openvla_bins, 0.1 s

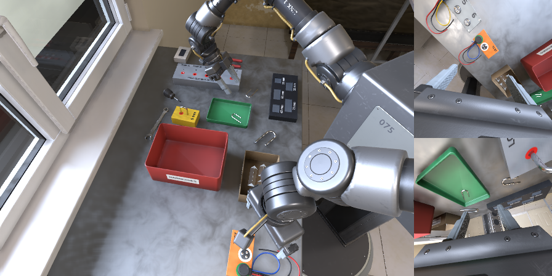R 101 -207 1023, 58 70 43, 52 -72 46, 63. L 130 198 570, 4 56 83, -44 -73 51, 110. Camera 846, -4 -56 -83

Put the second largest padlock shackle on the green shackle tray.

126 111 134 127 120 119 146 128 128 128 128 128 128 255
